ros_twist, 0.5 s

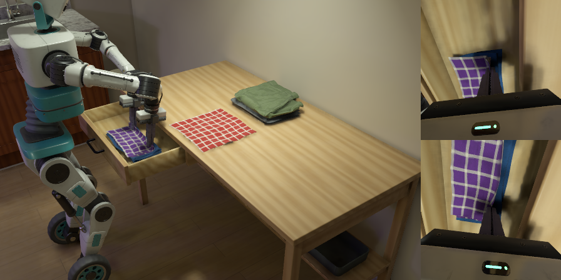R 374 -183 720, -15 0 -99, 99 1 -15, 2. L 372 4 720, -15 -2 -99, 99 1 -15, 2. Base. Camera -255 -1770 1771, 44 73 -53, 85 -53 -2

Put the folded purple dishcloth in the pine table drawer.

right_twist: {linear: {x: 0.012, y: 0.000, z: -0.005}, angular: {x: 0.00, y: -0.05, z: 0.00}}
right_gripper: {position: 0.014}
left_twist: {linear: {x: 0.014, y: 0.000, z: -0.004}, angular: {x: 0.00, y: -0.05, z: 0.00}}
left_gripper: {position: 0.015}
cmd_vel: {linear: {x: 0.000, y: 0.000}, angular: {z: 0.000}}
